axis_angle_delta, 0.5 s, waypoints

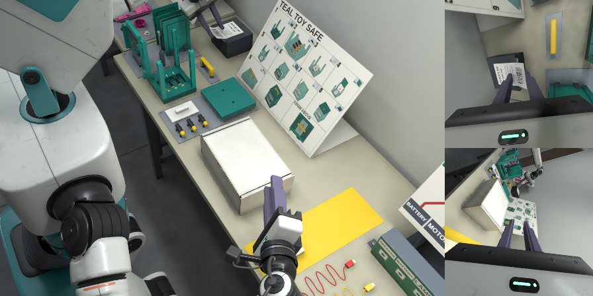R 414 -271 1010, 55 81 -21, 37 -1 93, 26. L 692 434 878, 39 -1 -92, -92 2 -39, 35. Base. Camera 57 -634 1770, 33 53 -78, 85 -52 1

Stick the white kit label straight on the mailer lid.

right position: -0.1 0.0 0.1; rotation: 0.73 0.68 0.10 0.2
left position: 0.9 -0.1 1.2; rotation: 0.39 -0.91 0.12 0.1
base: 0.0 0.0 0.0
